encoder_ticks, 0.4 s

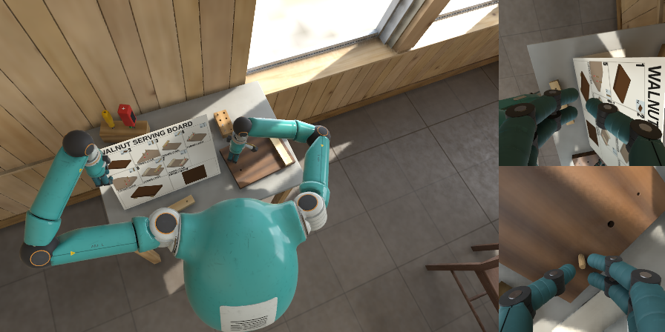R joints 95 46 -60 114 84 -95 -68, 422 -42 56, -5 8 -100, -90 44 8, 13, tips 0 -16 146, 12 14 147, -12 14 147. L joints 115 127 -51 123 -53 112 37, 282 407 317, 1 0 -100, 100 6 1, 8, tips 0 13 145, 12 -12 147, -12 -12 147. Torso joints 375. Base. Camera -142 99 1359, 36 -14 -92, -14 -99 9
3128,2571,1370,3344,3004,963,1279,13,0,-16,146,12,14,147,-12,14,147,3354,3495,1465,3447,1450,3324,2468,8,0,13,145,12,-12,147,-12,-12,147,375,0,0,2048

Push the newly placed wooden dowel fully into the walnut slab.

3176,2543,1338,3375,2999,919,1353,13,0,-15,145,12,15,147,-12,14,146,3355,3494,1468,3445,1451,3326,2469,8,0,13,146,12,-12,147,-12,-12,147,374,0,0,2048
